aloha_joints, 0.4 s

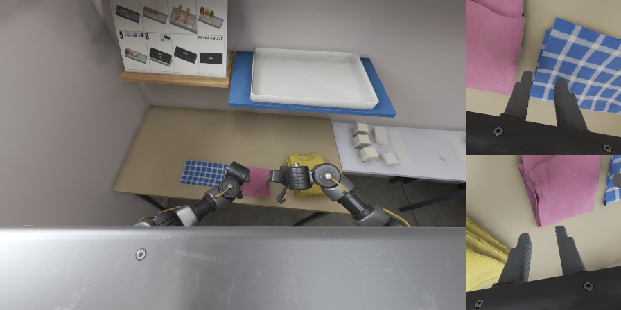R joints 10 29 -35 109 -56 -65 106, 422 -186 890, 38 13 -91, 10 98 19, 30. L joints 14 -7 -52 69 25 -69 22, 459 -16 809, 33 0 -94, 10 99 3, 27. Torso joints 942. Base. Head 0 60. Camera 117 1 1621, 50 0 -87, 0 -100 0
[0.238, -0.117, -0.906, 1.212, 0.433, -1.212, 0.387, 0.25, 0.169, 0.501, -0.614, 1.902, -0.970, -1.137, 1.856, 0.27, 0.942, 0.000, 0.000, 0.000, 0.001, 1.048]

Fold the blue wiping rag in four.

[0.237, -0.126, -0.890, 1.172, 0.410, -1.177, 0.397, 0.25, 0.171, 0.500, -0.615, 1.901, -0.972, -1.139, 1.857, 0.27, 0.942, 0.000, 0.000, 0.000, 0.001, 1.047]
